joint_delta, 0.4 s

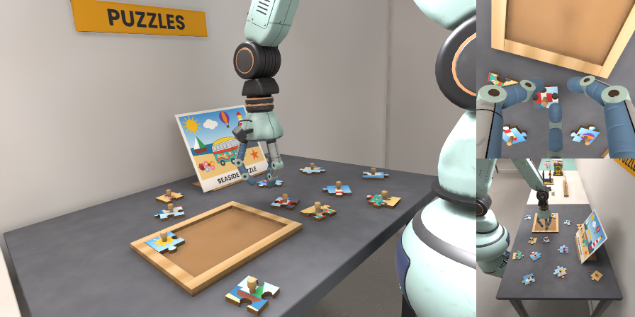R joints 11 16 128 5 28 16, 353 -67 84, 1 1 -100, 86 -51 0, 34, tips 0 -25 146, 22 12 147, -22 12 147. Torso joints 287. Base. Camera 52 515 292, 51 -83 -23, -86 -51 -8

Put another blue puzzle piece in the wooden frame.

R663489531528494221501t500500500i500500500m500500500 B500500500
